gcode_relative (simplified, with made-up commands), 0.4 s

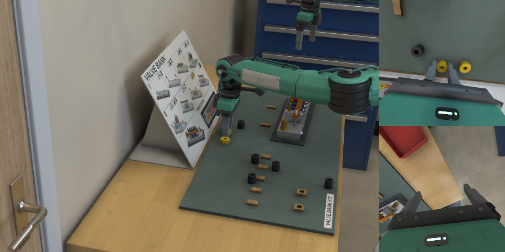R 704 -51 151, 0 0 -100, 0 -100 0, 110. L 688 525 23, 1 0 -100, -30 95 -1, 27. Base. Camera -92 1880 837, 50 -74 -46, -82 -57 2

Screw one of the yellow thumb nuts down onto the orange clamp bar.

T2 G91 G1 X0.2 Y0.3 Z23.2 A0.0 B0.0 C0.0 S0.7
